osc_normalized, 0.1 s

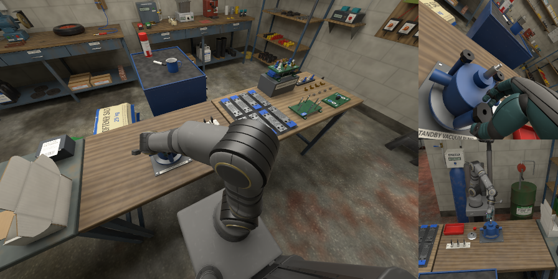R 418 133 131, -2 0 -100, 90 -44 -2, 38, tips 13 14 104, 20 65 105, 6 65 105. Base. Camera 7 125 659, 56 -28 -78, -45 -89 0

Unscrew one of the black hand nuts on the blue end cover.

[0.001, -0.004, 0.004, -0.010, 0.001, -0.345, 0.05, 0.000, 0.000, 0.000, 0.000, 0.000, 0.000, 0.000, 0.000, 0.000, 0.000, 0.000, 0.000]
